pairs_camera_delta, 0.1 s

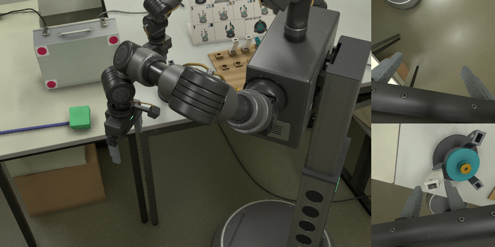R -106 -234 2051, 3 69 72, 72 -52 47, 42. L -155 53 1371, 3 70 71, -42 66 -63, 110. Base. Camera 1494, -3 -70 -71

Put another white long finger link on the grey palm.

R: position x=+14 y=-26 z=-8 rotation rx=+0.0 ry=+0.9 rz=+0.9 | L: position x=+0 y=+0 z=+0 | base forward=+0 left=+0 turn_left=+0.0
